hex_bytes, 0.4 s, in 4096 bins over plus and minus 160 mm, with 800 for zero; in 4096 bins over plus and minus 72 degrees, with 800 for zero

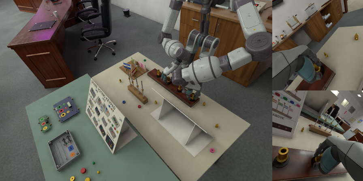R 142 958 966, -1 100 0, -98 -1 -19, 19, tips 21 36 153, 34 76 154, 9 76 155. L 290 959 766, -1 100 0, -98 -1 -21, 18, tips 21 -37 154, 34 -76 155, 9 -76 154. Base. Camera 1017, -10 73 68, 99 14 0

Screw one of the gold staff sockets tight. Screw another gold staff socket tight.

80380C8067FE80169DCEF7DE79681180282280680184781380180E8018048046C3D1A80686180E7FB7C680B8007D380A800800800
